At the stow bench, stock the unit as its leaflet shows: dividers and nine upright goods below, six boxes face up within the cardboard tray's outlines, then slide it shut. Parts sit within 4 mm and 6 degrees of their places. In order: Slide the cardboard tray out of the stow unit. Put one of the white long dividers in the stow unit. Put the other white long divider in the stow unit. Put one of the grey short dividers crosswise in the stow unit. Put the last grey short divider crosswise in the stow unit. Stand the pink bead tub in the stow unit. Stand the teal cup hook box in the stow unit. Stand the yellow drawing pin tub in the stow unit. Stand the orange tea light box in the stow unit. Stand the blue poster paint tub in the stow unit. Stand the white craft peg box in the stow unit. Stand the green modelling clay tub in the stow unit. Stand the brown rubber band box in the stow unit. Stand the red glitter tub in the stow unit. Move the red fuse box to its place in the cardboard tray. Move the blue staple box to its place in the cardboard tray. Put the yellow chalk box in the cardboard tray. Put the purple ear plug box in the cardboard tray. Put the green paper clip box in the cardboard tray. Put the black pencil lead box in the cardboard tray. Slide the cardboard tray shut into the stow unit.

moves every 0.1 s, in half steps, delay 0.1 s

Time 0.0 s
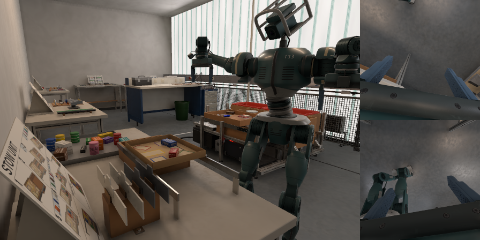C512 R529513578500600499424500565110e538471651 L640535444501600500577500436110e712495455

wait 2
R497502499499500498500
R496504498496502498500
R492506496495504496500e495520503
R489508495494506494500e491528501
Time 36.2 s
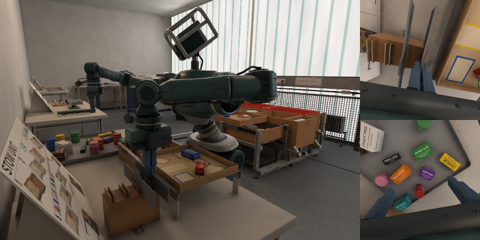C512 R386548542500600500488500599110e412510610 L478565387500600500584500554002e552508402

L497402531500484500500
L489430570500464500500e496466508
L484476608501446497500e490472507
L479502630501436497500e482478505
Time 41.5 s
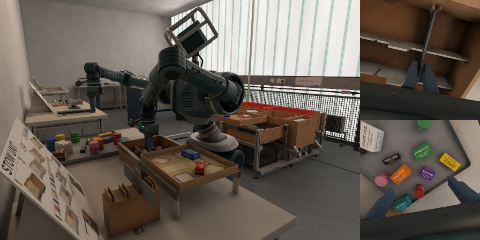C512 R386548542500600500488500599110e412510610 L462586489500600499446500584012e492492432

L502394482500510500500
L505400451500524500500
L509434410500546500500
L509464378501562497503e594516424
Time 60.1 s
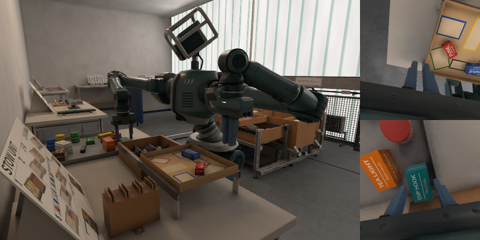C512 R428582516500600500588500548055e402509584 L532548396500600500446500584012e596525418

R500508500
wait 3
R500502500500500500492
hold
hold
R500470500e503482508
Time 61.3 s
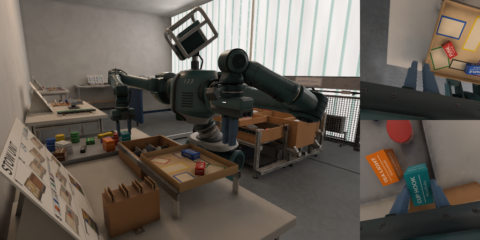C512 R428572516500600500588500548041e403505586 L532548396500600500446500584012e596525418

R550450403500496500500e498452383
R565488379500494500500e503466348
R569504374e515480347
R569510374499496498500e529492350
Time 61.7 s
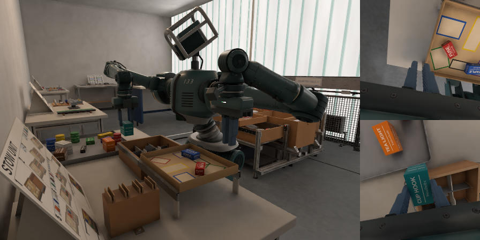C512 R436559499500600500586500550041e404495566 L532548396500600500446500584012e596525418

R565508379499496498500e538498363
R553508399497496499500
R538506428
R520504462
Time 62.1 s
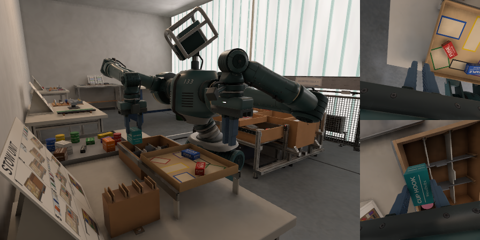C512 R449561475500600501585500553041e411494538 L532548396500600500446500584012e596525418

hold
R499500498
hold
R500502500
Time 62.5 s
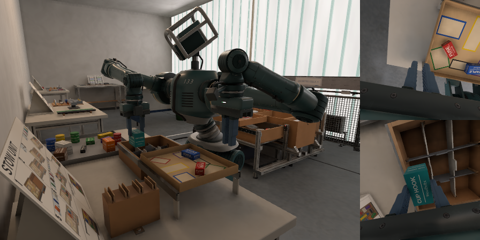C512 R452561470500600499585500553041e413494533 L532548396500600500446500584012e596525418

R499520503500498500500
R501540504
R501556502
R503562501
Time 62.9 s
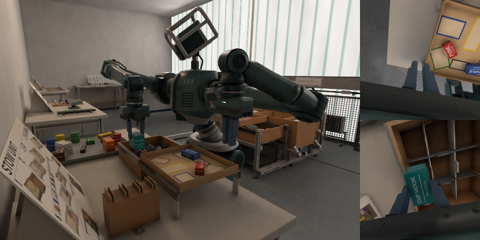C512 R452565471500600499584500554041e412496533 L532548396500600500446500584012e596525418

R501564502
R501558502
R500546500
R500532500
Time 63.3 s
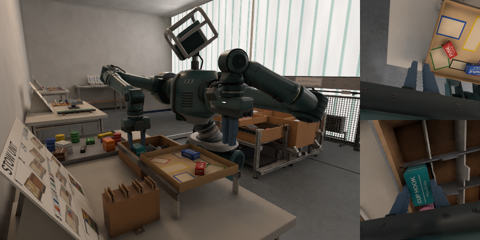C512 R452578471500600500584500554041e411503530 L532548396500600500446500584012e596525418

R500518500
R500510500500500500510
R500504500500500500504
hold
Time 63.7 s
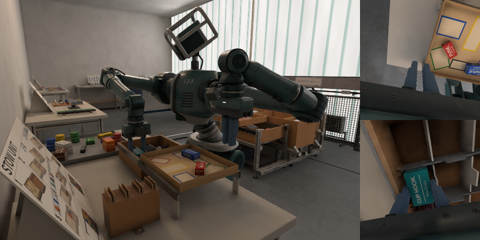C512 R452583471500600500584500554043e411505530 L532548396500600500446500584012e596525418

hold
hold
hold
R500472500
R496442501
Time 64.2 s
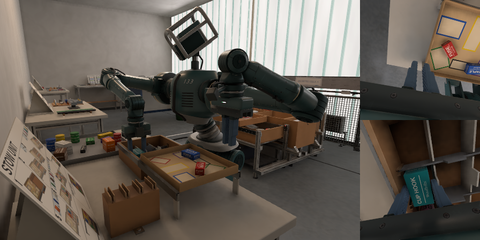C512 R452583471500600499584500554045e411505530 L532548396500600500446500584012e596525418

R482414510500504500500e499452530
R461410521500510500503e490450550
R428440539501518502500e477468573
R398482557503526501500e467494590
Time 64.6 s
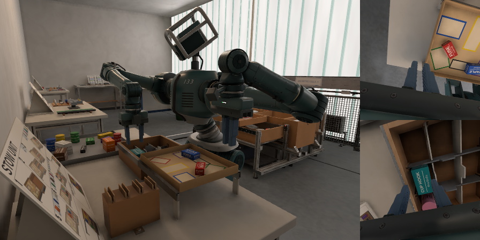C512 R448568473500600499586500551048e410497536 L532548396500600500446500584012e596525418

R385506566502530499500
R385508566500530500500
R386508567501528502500
R385508566501528502504
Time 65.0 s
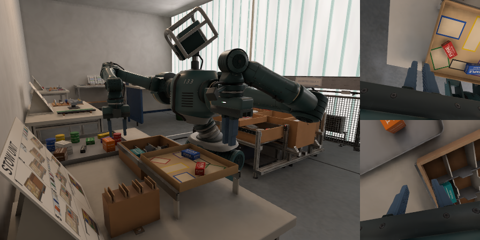C512 R426566485500600499594500533048e404498556 L532548396500600500446500584012e596525418

R385508566501530502500
R387508565500530500505e499512573
R385508566500530500500
R384506564501530502500
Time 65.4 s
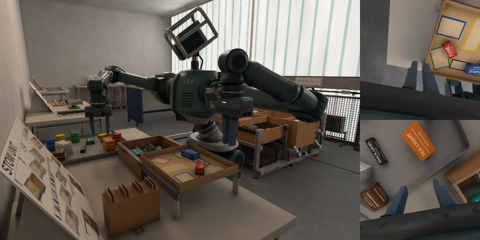C512 R403568499500600500599500512053e402502574 L532548396500600500446500584012e596525418

R385508566501530502500
R387508565501530502503
R387508565501530502500
R385508566501530502500e501508512
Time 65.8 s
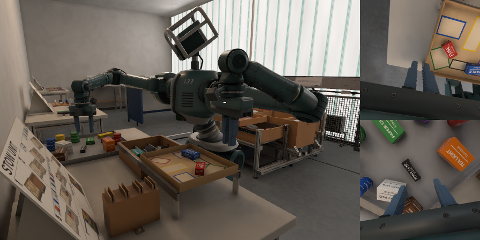C512 R379569513500600499600500491056e402506584 L532548396500600500446500584012e596525418

R385508566501530502500
R387506565500528500500
R388508563500528500500
R392508558501528502503
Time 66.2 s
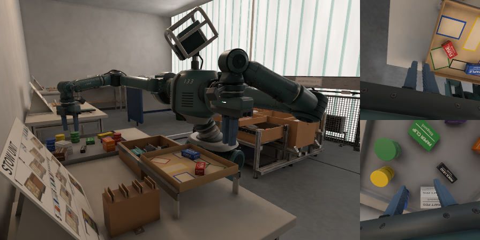C512 R355571527501600500595499470056e402508585 L532548396500600500446500584012e596525418

R413506547501522502500
R439504531501514502500
R468502514501508502500
R489500502
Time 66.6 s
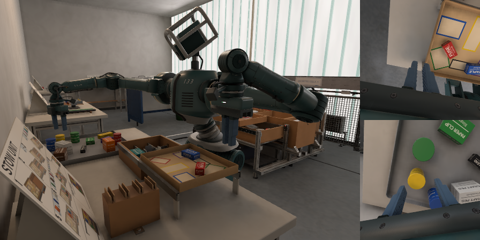C512 R337572538501600500589499455059e400512577 L532548396500600500446500584012e596525418

hold
hold
hold
hold
R502528499
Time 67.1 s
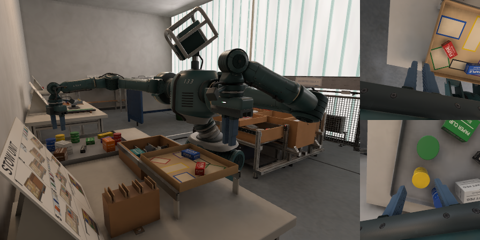C512 R335572538500600500588500453059e400512576 L532548396500600500446500584012e596525418

R503556498
R503562498
R502544499500500500479
R500524500
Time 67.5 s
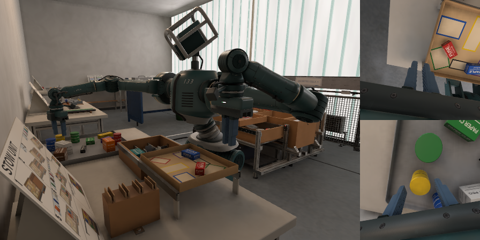C512 R336581538500600500589500454059e400516576 L532548396500600500446500584012e596525418

R500510500
hold
hold
hold
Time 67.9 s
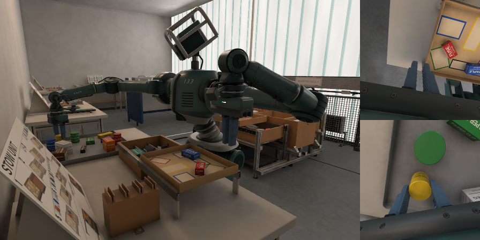C512 R336584538500600500589500454043e399517575 L532548396500600500446500584012e596525418

R500502500500500500494
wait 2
R500474500
R499440498
R501402497
R511386495e507446507
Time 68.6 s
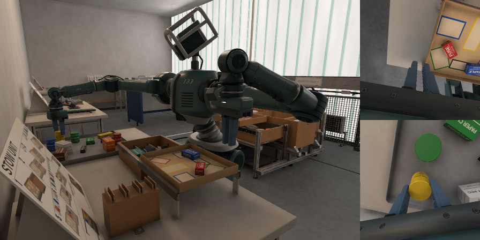C512 R336576537500600500589500454043e400515576 L532548396500600500446500584012e596525418

R546406479e514446532
R584440460500500500500e516456549
R611476449
R618494446499502498500
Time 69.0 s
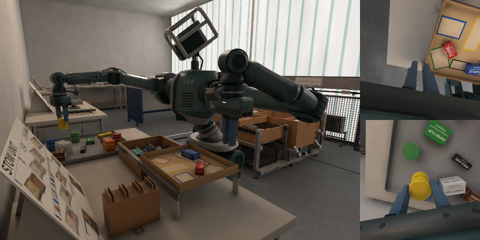C512 R348559532499600500589501454043e402505582 L532548396500600500446500584012e596525418

R622504444
R623504443
R625504442
R623504443e501484487
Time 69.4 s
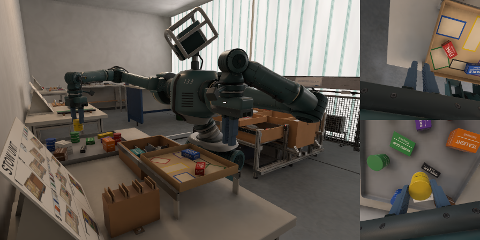C512 R373559520499600500588501453043e404503588 L532548396500600500446500584012e596525418

R622504441499502498500
R622504441
R622506441
R623506443e498474441
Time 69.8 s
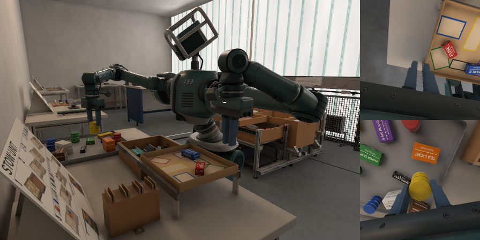C512 R398560508499600500588500452043e404499584 L532548396500600500446500584012e596525418

R623504443
R623502443
R622504444
R614504447499502498500
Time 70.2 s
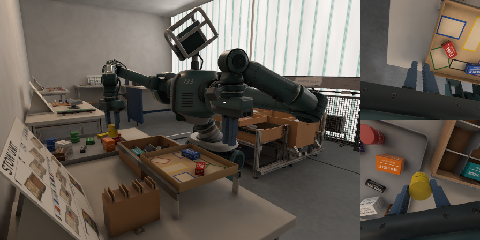C512 R423561497499600500588501452043e404494570 L532548396500600500446500584012e596525418

R592504457
R565502471
R535500484
hold
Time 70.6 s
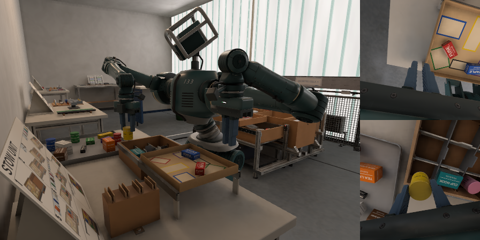C512 R440562489500600500587500451043e406491555 L532548396500600500446500584012e596525418

hold
hold
hold
R503520501
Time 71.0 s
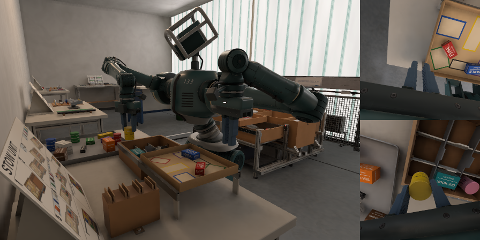C512 R441562489500600499587500451043e407491554 L532548396500600500446500584012e596525418

R504540502e499508488
R503558501
R502562499
R503564501
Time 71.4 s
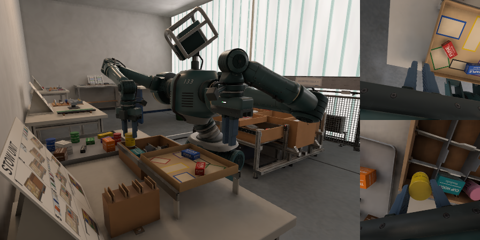C512 R441571489500600500587500451043e406493552 L532548396500600500446500584012e596525418

R501558502
R500544500
R500532500
R500518500
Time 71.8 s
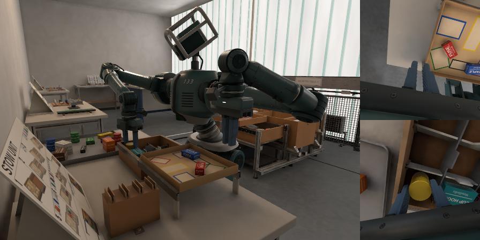C512 R441581489500600500587500451043e405499548 L532548396500600500446500584012e596525418

R500510500500500500510
R500504500500500500506
hold
hold
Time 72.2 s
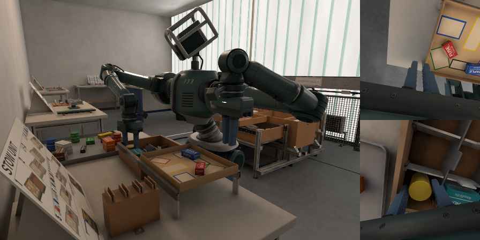C512 R441583489500600500587500451049e405500547 L532548396500600500446500584012e596525418

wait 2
R500474500
R497444502500498500500
R487416509500488500500
R471410522500474500503
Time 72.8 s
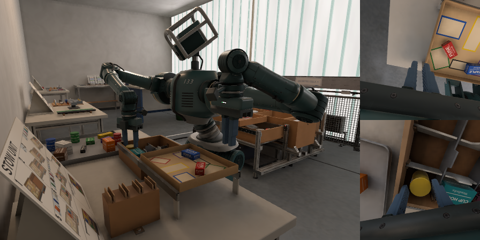C512 R441578489500600500587500452049e405497549 L532548396500600500446500584012e596525418

R445442544500450500500
R423486564502430499505e484518598
R413514576502420499500e487532605
R411520575500418500500e494536605
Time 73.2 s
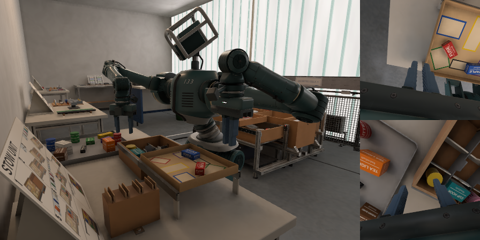C512 R431566497500600500598500482054e403496565 L532548396500600500446500584012e596525418

R413520576500418500500e501538601
R416518572500422500503e507536589
R434514556500438500500e510526568
R454510539501456502500
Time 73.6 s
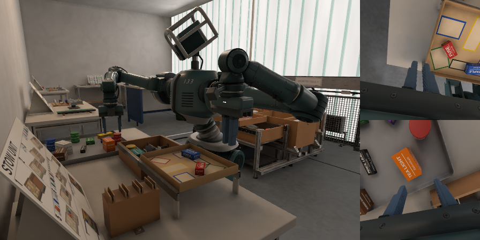C512 R413570513500600500592500538057e403503586 L532548396500600500446500584012e596525418

R475504520501476502500
hold
R500500500500498500500
hold
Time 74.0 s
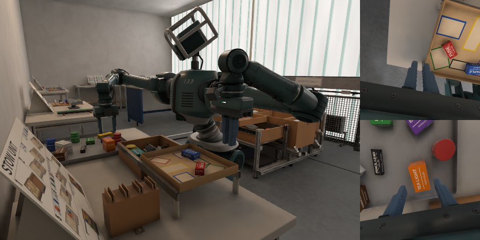C512 R407571518500600500582500557057e405506592 L532548396500600500446500584012e596525418

hold
R500520500
R498538501
R499548503
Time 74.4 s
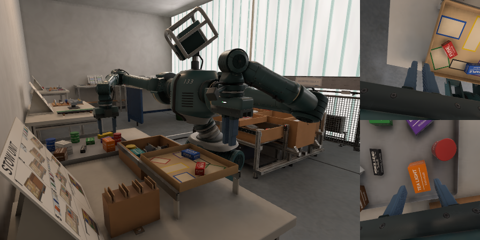C512 R407574518500600500582500557057e404506592 L532548396500600500446500584012e596525418

R500546500
R502538499
R500528500500500500479
R500516500
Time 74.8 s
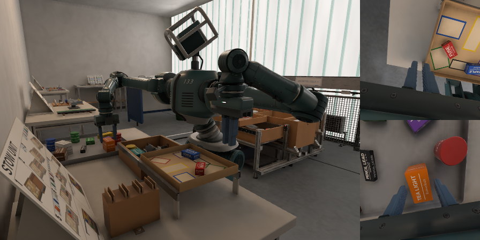C512 R407582518500600500582500557057e403510591 L532548396500600500446500584012e596525418

R500508500
hold
hold
R500474500
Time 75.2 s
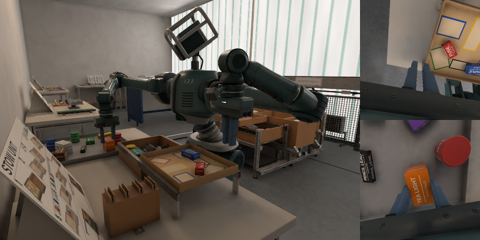C512 R407584518500600500582500557041e403510591 L532548396500600500446500584012e596525418

R500440500500500500493
R501400497498500501504e511460509
R509384492500500500500
R541404468
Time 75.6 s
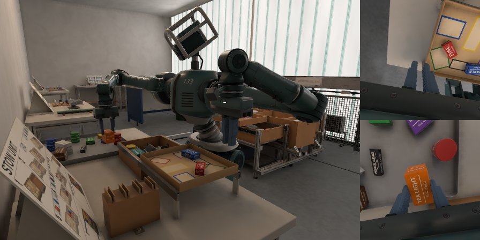C512 R407569518500600499582501557041e404507592 L532548396500600500446500584012e596525418

R575442440
R599476421503502501500e490456400
R607496415500502500500e498460386
R610506416e505468378
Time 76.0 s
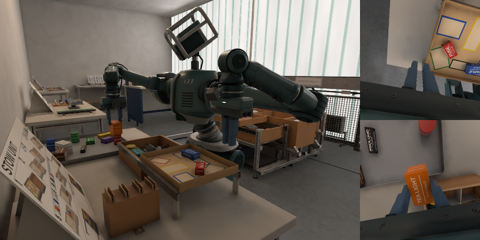C512 R423558505499600501583500556041e404497580 L532548396500600500446500584012e596525418

R610506416499502498500e512474376
R610504416e525478372
R609506414499502498500e535484373
R610506413499502498500e547488374
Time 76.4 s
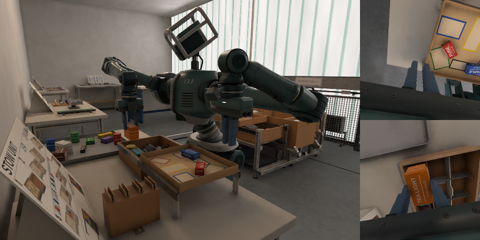C512 R445560488499600501583500555041e407491554 L532548396500600500446500584012e596525418

R609506414
R610506416497502499500
R603504420497502499500
R583504434
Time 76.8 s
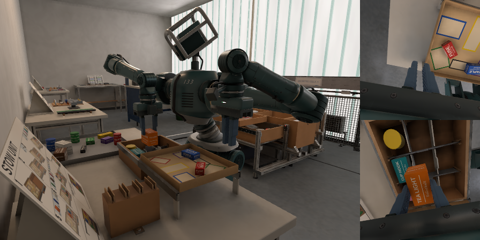C512 R468561471499600501584500554041e418489528 L532548396500600500446500584012e596525418

R557504452499502498500
R530502473
hold
hold
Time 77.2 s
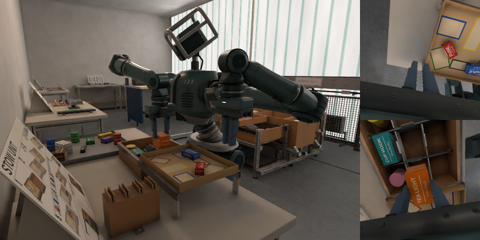C512 R478562462500600500585500553041e428491516 L532548396500600500446500584012e596525418

hold
hold
R498518501
R498540501
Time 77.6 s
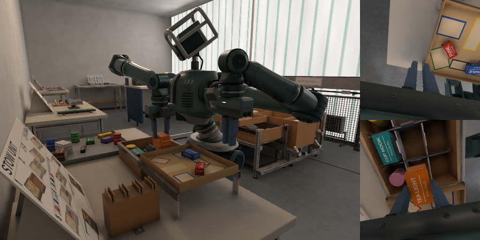C512 R478562462500600500585500553041e428491516 L532548396500600500446500584012e596525418

R498556501
R500562500
R501562502
R501558502
